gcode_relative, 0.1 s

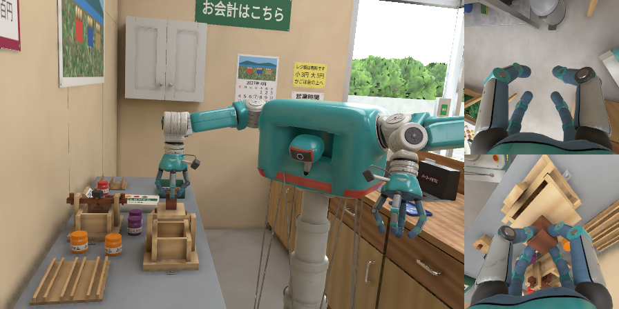R 521 -218 985, 1 0 -100, 76 -65 1, 25, tips 0 -18 123, 20 0 123, 0 21 123, -19 0 122. L 421 408 1029, 40 13 -91, 11 -99 -9, 44, tips 0 29 123, 29 0 123, 0 -29 123, -29 0 123. Base. Camera 1294 633 1332, -76 -62 -19, -64 77 6

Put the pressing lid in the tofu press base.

T1 G91 G1 X-1.4 Y-0.5 Z-6.2 A-0.1 B-0.4 C0.0 S10.6
T2 G91 G1 X0.0 Y0.0 Z0.0 A0.0 B0.0 C0.0 S44.7
